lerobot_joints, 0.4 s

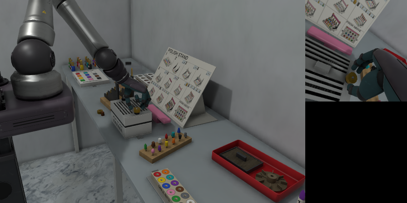R joints -67 52 -57 137 -36 -27 83, 418 53 133, 0 0 -100, 98 -21 0, 32, tips 15 23 124, 24 70 125, 6 71 125, -10 40 66, -22 39 59. Torso joints 748. Base. Camera -23 -860 599, 45 80 -40, 87 -49 1
{"j1.pos": -66.9, "j2.pos": 51.7, "j3.pos": -57.3, "j4.pos": 137.3, "j5.pos": -36.2, "j6.pos": -26.9, "j7.pos": 83.4, "grip.pos": 33, "thumb_x.pos": 15.0, "thumb_y.pos": 23.4, "thumb_z.pos": 124.0, "index_x.pos": 23.8, "index_y.pos": 70.4, "index_z.pos": 125.3, "middle_x.pos": 6.2, "middle_y.pos": 70.5, "middle_z.pos": 125.0, "ring_x.pos": -10.2, "ring_y.pos": 40.4, "ring_z.pos": 65.6, "little_x.pos": -21.7, "little_y.pos": 39.0, "little_z.pos": 59.1, "t1.pos": 748.0, "forward.pos": 0.0, "left.pos": 0.0, "turn_left.pos": 0.0}

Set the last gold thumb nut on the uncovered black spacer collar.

{"j1.pos": -71.4, "j2.pos": 40.8, "j3.pos": -60.3, "j4.pos": 138.3, "j5.pos": -42.6, "j6.pos": -20.2, "j7.pos": 81.6, "grip.pos": 35, "thumb_x.pos": 15.0, "thumb_y.pos": 22.4, "thumb_z.pos": 124.0, "index_x.pos": 23.3, "index_y.pos": 70.6, "index_z.pos": 125.3, "middle_x.pos": 6.1, "middle_y.pos": 71.0, "middle_z.pos": 125.8, "ring_x.pos": -10.3, "ring_y.pos": 40.5, "ring_z.pos": 65.8, "little_x.pos": -20.9, "little_y.pos": 38.8, "little_z.pos": 58.4, "t1.pos": 748.1, "forward.pos": 0.0, "left.pos": 0.0, "turn_left.pos": 0.0}
